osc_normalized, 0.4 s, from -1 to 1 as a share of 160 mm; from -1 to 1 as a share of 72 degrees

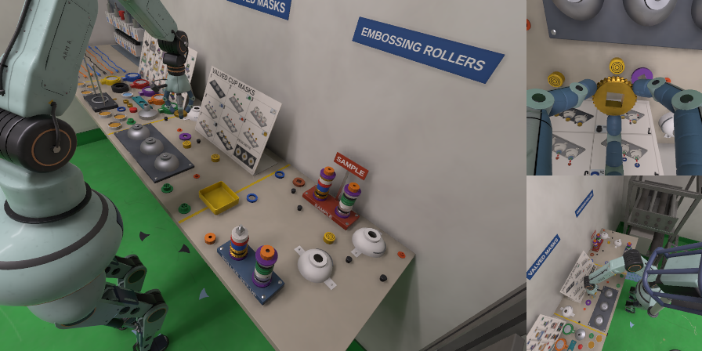R 430 227 177, 1 1 -100, 43 90 1, 44, tips 0 -30 146, 26 16 147, -26 15 146. Base. Camera -3 -640 678, 57 51 -65, 73 -67 11

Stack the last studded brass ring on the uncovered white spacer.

[-0.150, -0.598, -0.001, -0.002, -0.005, 0.012, 0.59, 0.000, 0.000, 0.000, 0.000, 0.000, 0.000, 0.000, 0.000, 0.000, 0.000, 0.000, 0.000]
